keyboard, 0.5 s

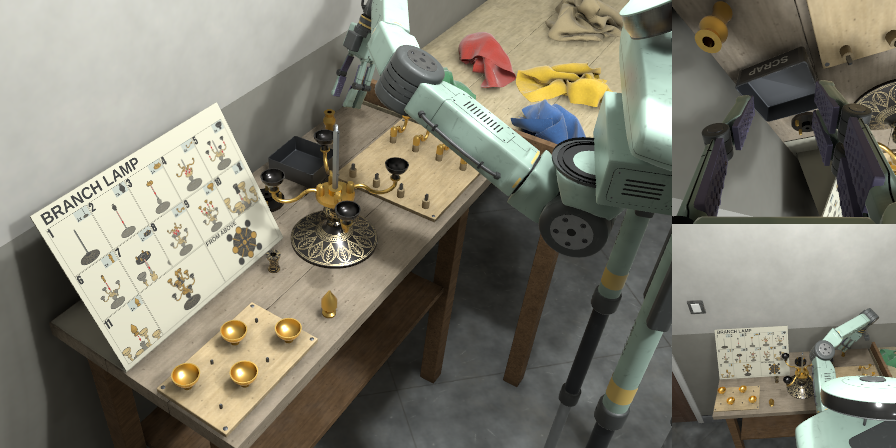R 36 831 1436, -34 91 -24, 56 -1 -83, 50. Base. Camera 981, 1 64 77, 100 -2 0

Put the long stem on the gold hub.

> d6 f42 w62 k3 e20 j8
